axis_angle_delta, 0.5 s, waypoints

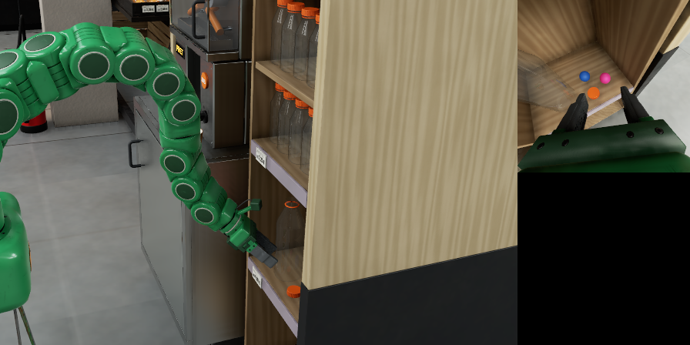R 759 91 147, 69 -30 -66, -37 -93 5, 60. Camera 157 -1245 1052, 35 84 -42, 93 -37 3

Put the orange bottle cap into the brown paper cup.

position: 5.4 1.5 -9.9; rotation: 0.20 -0.80 -0.57 5.9
